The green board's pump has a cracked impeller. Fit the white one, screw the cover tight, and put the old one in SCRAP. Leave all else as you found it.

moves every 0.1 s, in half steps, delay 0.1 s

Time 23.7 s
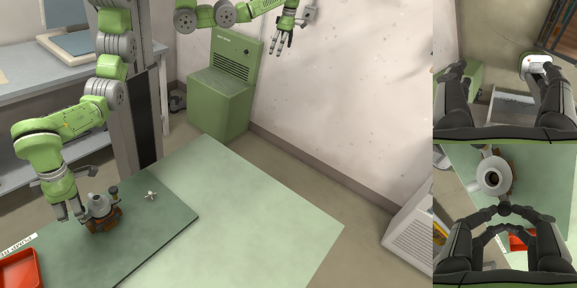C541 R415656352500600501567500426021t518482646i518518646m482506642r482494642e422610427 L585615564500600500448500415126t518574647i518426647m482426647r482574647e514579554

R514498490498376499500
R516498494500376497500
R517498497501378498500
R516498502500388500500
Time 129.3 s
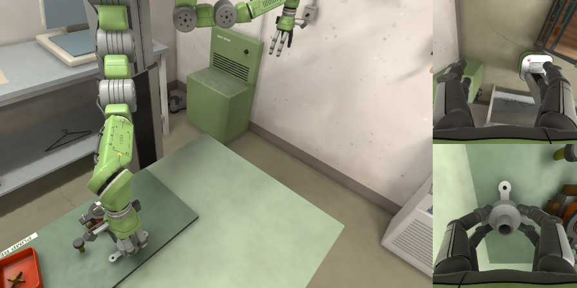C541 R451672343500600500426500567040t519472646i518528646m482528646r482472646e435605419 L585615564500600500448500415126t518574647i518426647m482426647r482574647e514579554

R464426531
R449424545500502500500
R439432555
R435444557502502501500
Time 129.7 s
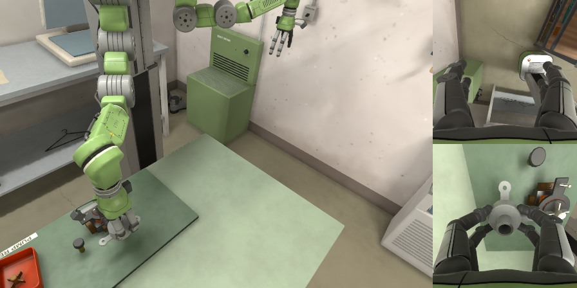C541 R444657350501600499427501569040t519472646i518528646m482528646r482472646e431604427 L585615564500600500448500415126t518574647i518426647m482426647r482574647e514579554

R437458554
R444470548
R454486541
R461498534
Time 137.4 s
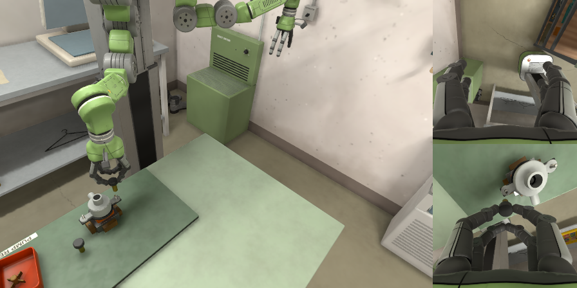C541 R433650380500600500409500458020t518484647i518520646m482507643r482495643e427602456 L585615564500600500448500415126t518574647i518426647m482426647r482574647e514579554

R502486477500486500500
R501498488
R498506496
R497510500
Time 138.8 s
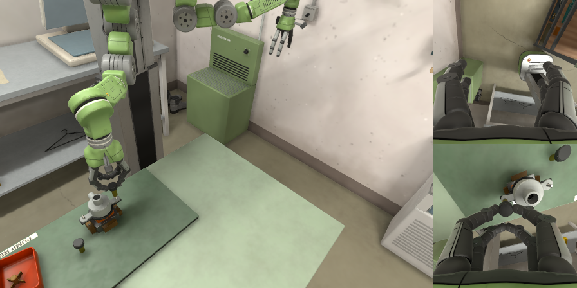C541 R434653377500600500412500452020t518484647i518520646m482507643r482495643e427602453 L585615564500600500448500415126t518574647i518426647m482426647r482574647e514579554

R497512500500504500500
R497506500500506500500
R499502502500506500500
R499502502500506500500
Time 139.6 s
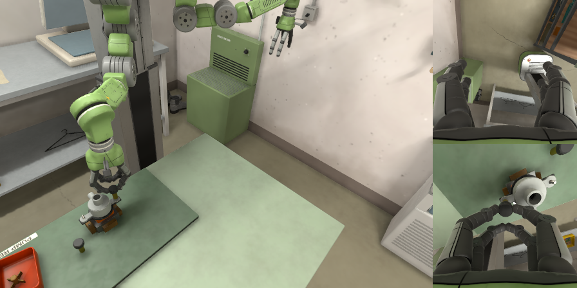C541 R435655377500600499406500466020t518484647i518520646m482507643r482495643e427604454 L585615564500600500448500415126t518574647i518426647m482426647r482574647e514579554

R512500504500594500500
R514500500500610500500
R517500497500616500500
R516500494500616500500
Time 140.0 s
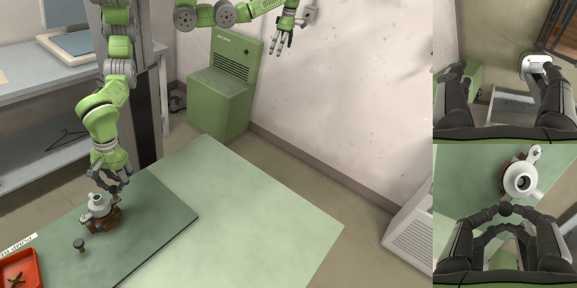C541 R438655377500600500408500538020t518484647i518520646m482507643r482495643e428607453 L585615564500600500448500415126t518574647i518426647m482426647r482574647e514579554

R513500492500616500500
R511500488500616497500
R509500487500618497500
R506500485500618500500
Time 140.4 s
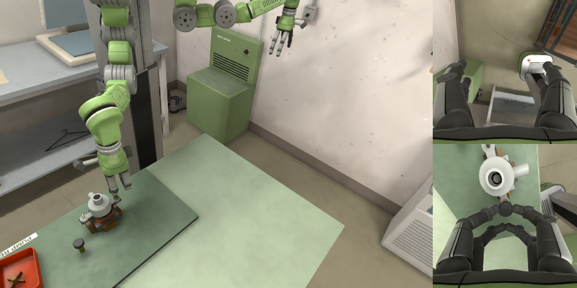C541 R440655375500600500467501594020t518484647i518520646m482507643r482495643e428610449 L585615564500600500448500415126t518574647i518426647m482426647r482574647e514579554

R503500482500616500500
R500500483500616500500
R494500484500618497500
R492500487498614499500
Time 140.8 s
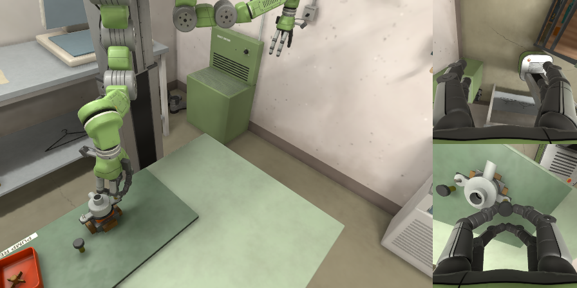C541 R440655371500600500548500588020t518484647i518520646m482507643r482495643e429613445 L585615564500600500448500415126t518574647i518426647m482426647r482574647e514579554

R490500490500598500500
R492500494501576498500
R495500497501544498500
hold
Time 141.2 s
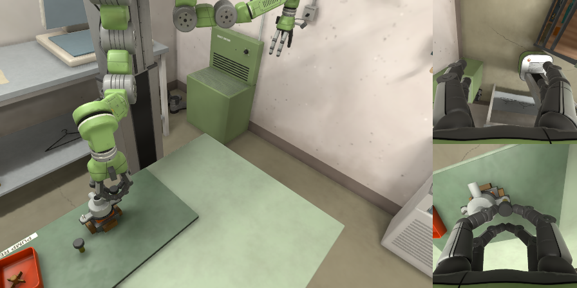C541 R438655369500600500587500550020t518484647i518519646m482507643r482495643e429615443 L585615564500600500448500415126t518574647i518426647m482426647r482574647e514579554

hold
R499500502498500499500
hold
R499502502500500500500
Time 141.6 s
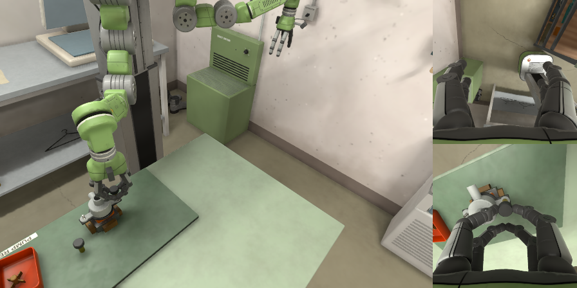C541 R438655369500600499588500548020t518484647i518519646m482507643r482495643e429615443 L585615564500600500448500415126t518574647i518426647m482426647r482574647e514579554

R499498502500500500500
hold
hold
hold
hold
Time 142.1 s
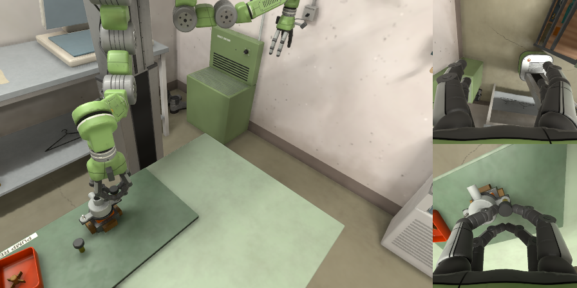C541 R438655369500600500588500548020t518484647i518519646m482507643r482495643e429615443 L585615564500600500448500415126t518574647i518426647m482426647r482574647e514579554

R502500501500498500500t500514494i500481493m500492496r500508496
R502500501500494500500t500506498i500491498m500496499r500504499
R503500502501490498500t500499500i500501500m500501500r500499500
R503500502501482498500
R505500506500452500500t500499500i500502500m500502500r500498500
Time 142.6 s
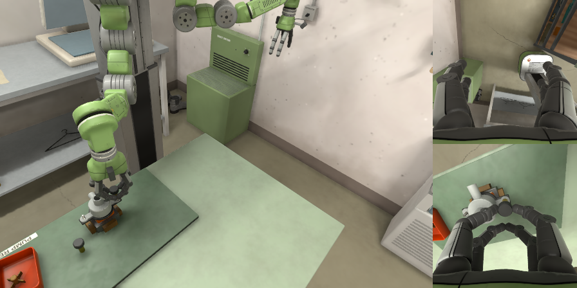C541 R438655369500600500585500553023t519481647i518520646m482508644r482494643e429614443 L585615564500600500448500415126t518574647i518426647m482426647r482574647e514579554

R507500510500420500500t500499500i500502500m500502500r500498500
R510500514500396500500t500497500i500504500m500504500r500496500
R507500517500384500500t500495499i500506500m500511502r500488502
R503500520500378500500t500496499i500504500m500512502r500487503
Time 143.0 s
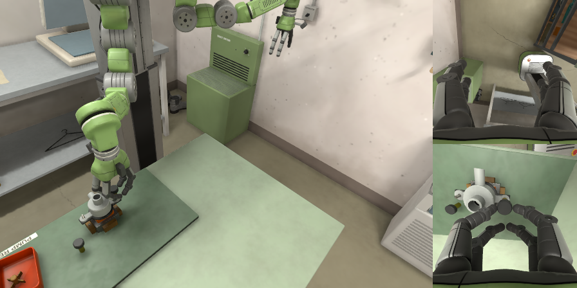C541 R440655371500600500541500591029t519479647i518523646m482511644r482491643e429612446 L585615564500600500448500415126t518574647i518426647m482426647r482574647e514579554

R498500520500376500500i500501500m500510502r500489502
R495498518500376500500i500498500r500493502
R490500517500376500500m500503501r500496501
R487500515500376500500m500502501
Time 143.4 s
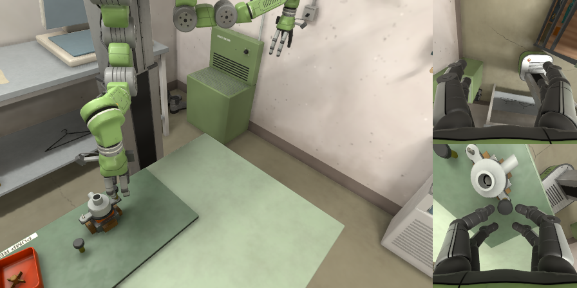C541 R440655375500600500455500589034t519475646i518525646m482522646r482478646e428609450 L585615564500600500448500415126t518574647i518426647m482426647r482574647e514579554

R484500513500376500500
R480500511500376500500r500499500
R481500506500378500500
R482500502500386500500
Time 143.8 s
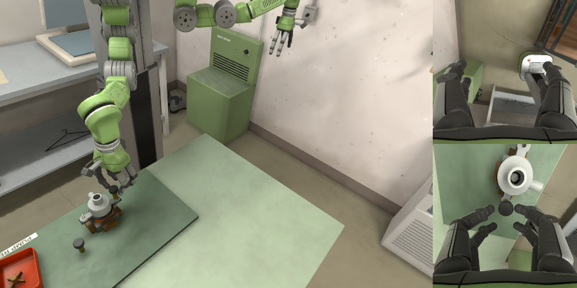C541 R437656378500600500402500521033t519475646i518524646m482523647r482477646e427606453 L585615564500600500448500415126t518574647i518426647m482426647r482574647e514579554

R483500500500402500500
R488500499500438500500
hold
hold
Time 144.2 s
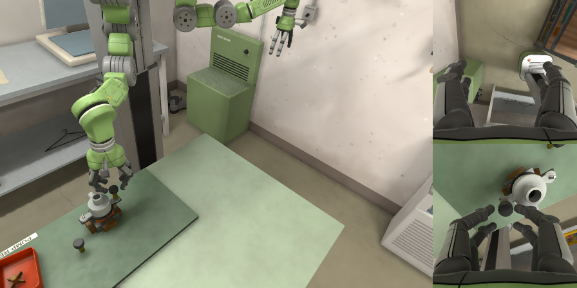C541 R435656378500600500407500464033t519475646i518524646m482523647r482476646e427604454 L585615564500600500448500415126t518574647i518426647m482426647r482574647e514579554

hold
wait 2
R496500499
hold
hold
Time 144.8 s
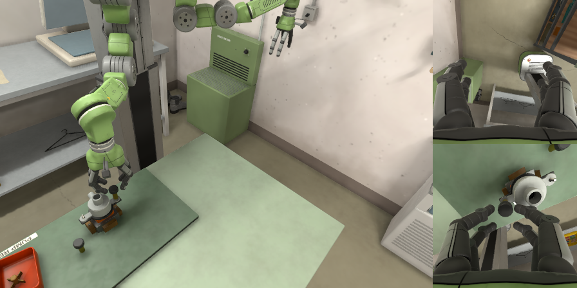C541 R434656377500600499407500464033t519475646i518524646m482523647r482476646e427604454 L585615564500600500448500415126t518574647i518426647m482426647r482574647e514579554

hold
R497498500502502501500t500505500i500495500m500494500r500505500
R497498500502504501500t500511500i500489500m500489500r500511500
R499500502500506500500t500502499i500496499m500496499r500504499
R500500503500512500500t500506498i500490497m500490497r500510497
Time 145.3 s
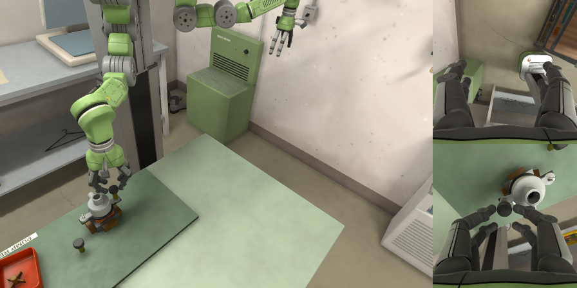C541 R434656377500600500406500466023t519481647i518519647m482517647r482482647e427604453 L585615564500600500448500415126t518574647i518426647m482426647r482574647e514579554

R503500502500538500500t500511495i500483493m500485493r500515493
R508500503500568500500t500514495i500479492m500482492r500517493
R513500502500598500500m500488495
R516498499500614500500t500515494i500479491m500491496r500509496
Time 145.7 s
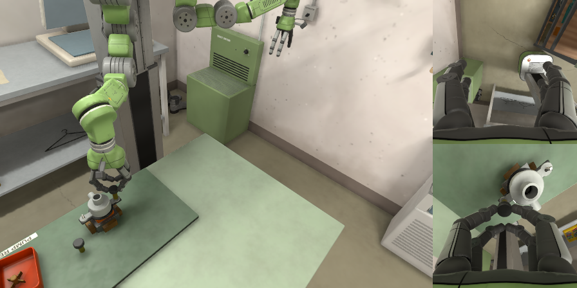C541 R436656378500600500400500500020t519481646i518517646m482506642r482494642e427606453 L585615564500600500448500415126t518574647i518426647m482426647r482574647e514579554

R516498494500622500500t500515495
R516500492498624499500
R514498488498624499500
R509498484500624500500
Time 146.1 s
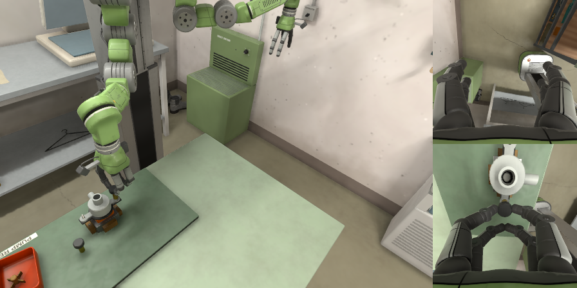C541 R439656376500600500436500577020t519482646i518518646m482505642r482494642e428610450 L585615564500600500448500415126t518574647i518426647m482426647r482574647e514579554

R505500482500624500500
R503500482500624500500
R498498482500624500500
R493500483500624500500
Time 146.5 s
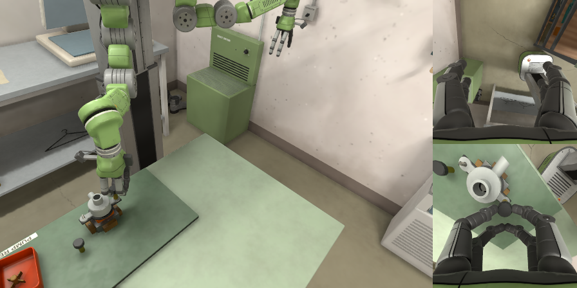C541 R440656372500600500519500598020t519482646i518518646m482505642r482494642e429613445 L585615564500600500448500415126t518574647i518426647m482426647r482574647e514579554

R489500485500622500500
R486500488500612500500
R490500493500572500500
R495500497500530500500
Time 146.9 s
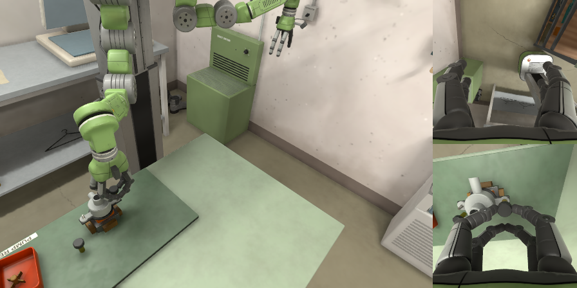C541 R438656370500600500585500553020t519482646i518518646m482505642r482494642e429615442 L585615564500600500448500415126t518574647i518426647m482426647r482574647e514579554

hold
hold
R497500500500496500500t500511496i500483494m500493498r500507498
R497500500500492500500t500504499i500494498m500498499r500502499
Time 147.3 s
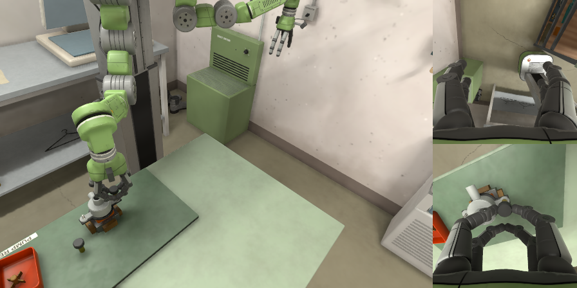C541 R438656369500600501588500548020t519482646i518518646m482505642r482494642e429615442 L585615564500600500448500415126t518574647i518426647m482426647r482574647e514579554

R499500502500490500500t500499500i500501500m500501500r500499500
R500500500500482500500t500499500i500501500
R505500503500452500500t500498500i500501500m500502500r500498500
R507500507500420500500t500498500i500502500m500502500r500498500
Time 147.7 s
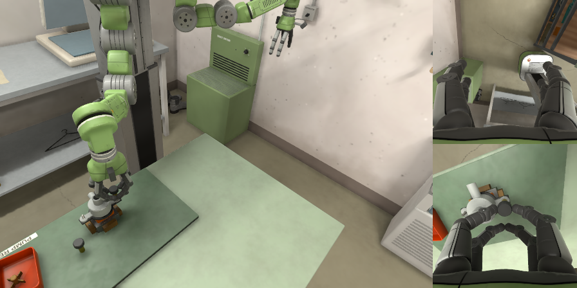C541 R438656369500600501582500557024t519480647i518520647m482507642r482492642e429614443 L585615564500600500448500415126t518574647i518426647m482426647r482574647e514579554

R507498515498396499500t500495500i500504500m500508501r500492501
R506498519500382497500t500497500i500505500m500512503r500489503
R502498521501376498500i500503500m500512503r500489503
R498500520500376500500i500501500m500509503r500492503
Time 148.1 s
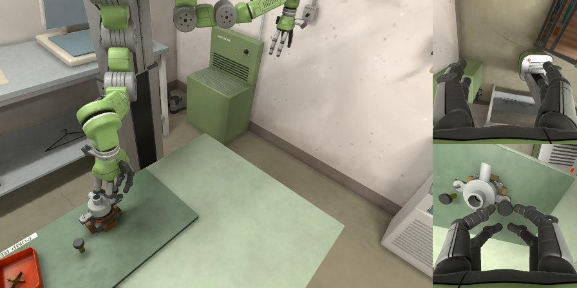C541 R440656372500600500519500598033t519476647i518525647m482516644r482484644e429612446 L585615564500600500448500415126t518574647i518426647m482426647r482574647e514579554

R496500519500376500500i500499500r500495502
R492500519500376500500m500503501r500497501
R487498515500376500500m500502500r500498500
R484498513500376500500
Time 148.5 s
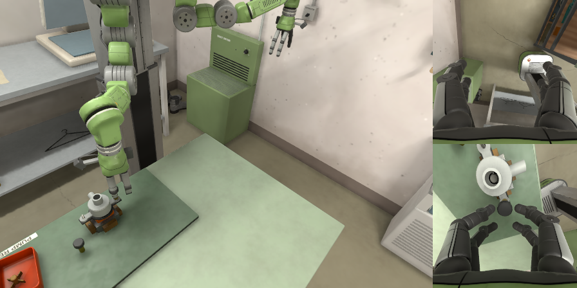C541 R439656376500600500436500577033t519476647i518524647m482523647r482477646e428609451 L585615564500600500448500415126t518574647i518426647m482426647r482574647e514579554

R481500509501376498500m500501500r500499500
R479500505501378498500
R480500501500386500500
R484500498500402500500
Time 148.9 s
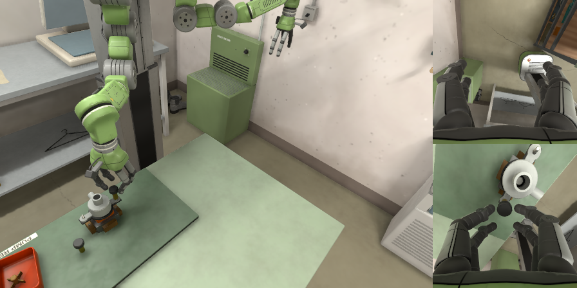C541 R436656378500600500400500500032t519476647i518524647m482524646r482476646e427605453 L585615564500600500448500415126t518574647i518426647m482426647r482574647e514579554

R490500500500440500500
R494500501500476500500
hold
hold
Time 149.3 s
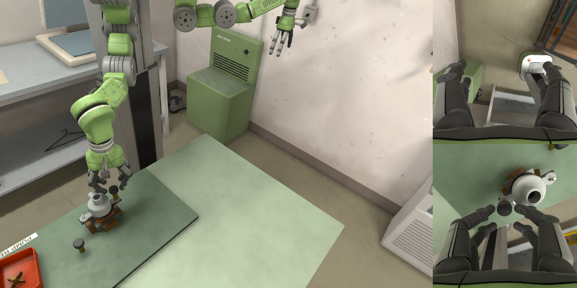C541 R434656377500600500407500464032t519476647i518524647m482524646r482476646e427604453 L585615564500600500448500415126t518574647i518426647m482426647r482574647e514579554

R499498502500504500500t500503500i500497500m500498500r500502500
R499498502498506499500t500509500i500491500m500492500r500508500
R499500502498506499500t500501500i500498500m500498500r500502500
R500500500500512500500t500506498i500491497m500491497r500509497
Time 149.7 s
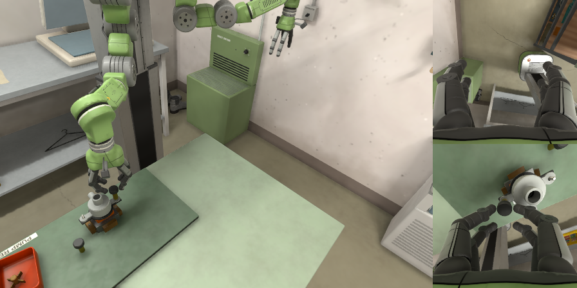C541 R434656378500600500406500466024t519481647i518520647m482520647r482480646e427604454 L585615564500600500448500415126t518574647i518426647m482426647r482574647e514579554

R504500501500538500500t500511495i500484493m500485494r500515494
R509500501501570498500t500515494i500479491m500481492r500519492
R513498502500598500500
R517498497500614500500t500515495i500479492m500492497r500508497
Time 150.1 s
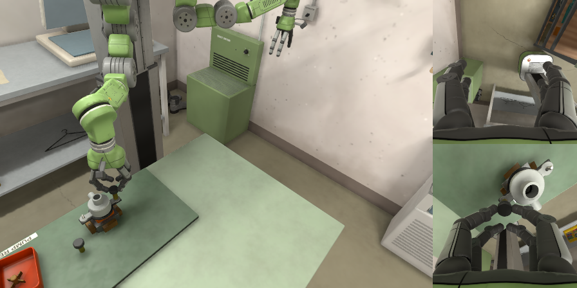C541 R436656378500600500400500501021t519482646i518518646m482506641r482494641e427606453 L585615564500600500448500415126t518574647i518426647m482426647r482574647e514579554

R516498494500622500500
R514498490500624500500
R512498486500624500500
R507498483500624500500
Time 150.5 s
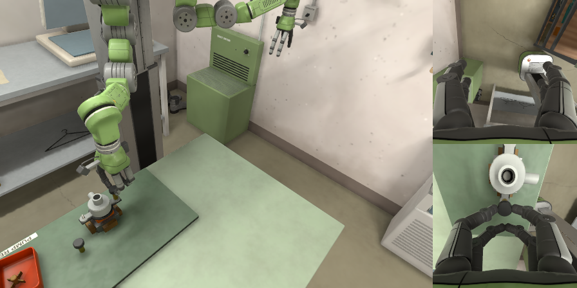C541 R439656376500600500436500577020t519482646i518518646m482506642r482494642e428610450 L585615564500600500448500415126t518574647i518426647m482426647r482574647e514579554

R503498482500624500500
R500498483500624500500
R496498482500624500500
R493498483500624500500
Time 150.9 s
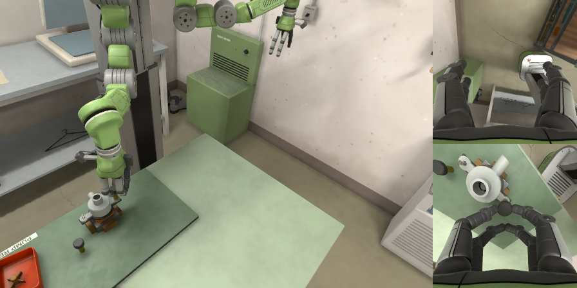C541 R440656372500600500519500598020t519482646i518518646m482506642r482494642e429613445 L585615564500600500448500415126t518574647i518426647m482426647r482574647e514579554

R489498485499622502500
R486498488499614502500
R489498495500574500500
hold
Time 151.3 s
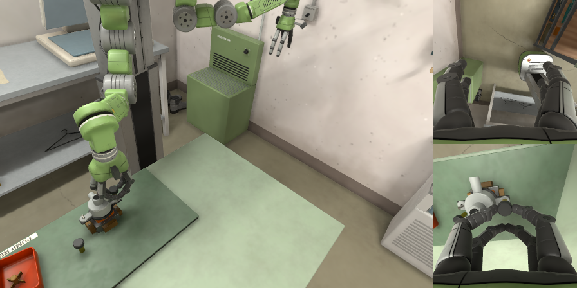C541 R438656369500600500585500552020t519483646i518518646m482506642r482494642e429615443 L585615564500600500448500415126t518574647i518426647m482426647r482574647e514579554

hold
R499498502
Rt500511496i500484494m500494498r500506498
R499498502500498500500t500504498i500494498m500498499r500502499
R499498502500496500500t500499500i500501500m500501500r500499500
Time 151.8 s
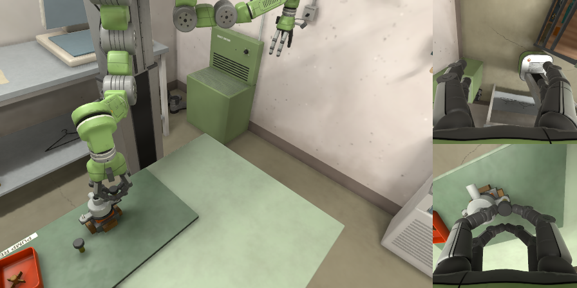C541 R438656369500600500588500548021t519482646i518519646m482506642r482494642e429615443 L585615564500600500448500415126t518574647i518426647m482426647r482574647e514579554

R499498502500490500500t500499500i500501500m500501500r500499500
R500500503500482500500t500499500i500502500m500502500r500498500
R505500506500452500500t500498500i500502500m500502500r500498500
R507500510500420500500t500495500i500504500m500508501r500492501
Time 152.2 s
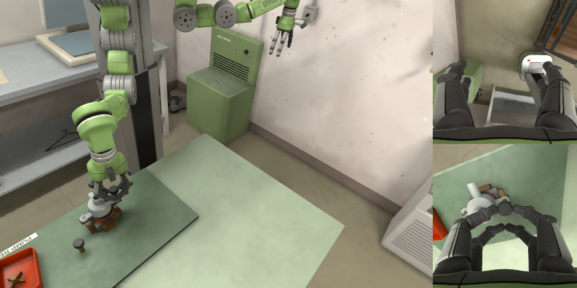C541 R438656370500600500582500557025t519480647i518521647m482508642r482492642e429615443 L585615564500600500448500415126t518574647i518426647m482426647r482574647e514579554

R508500513500396500500m500511503r500489503
R506498516500384500500t500498500i500501500m500511503r500489503
R505498521500378500500m500509503r500491503
R499500522500376500500
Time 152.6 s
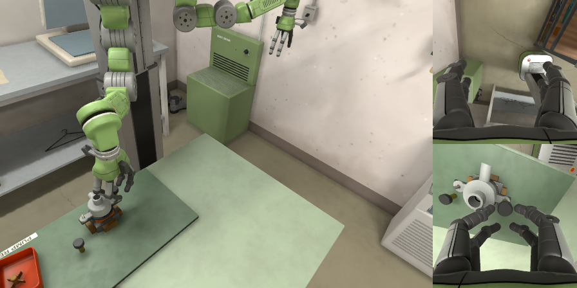C541 R440656372500600500521500598033t519476647i518524647m482519645r482481645e429612447 L585615564500600500448500415126t518574647i518426647m482426647r482574647e514579554

R495500521500376500500m500504501r500496501
R490498517501376498500
R487498515501376498500
R484500513500376500500
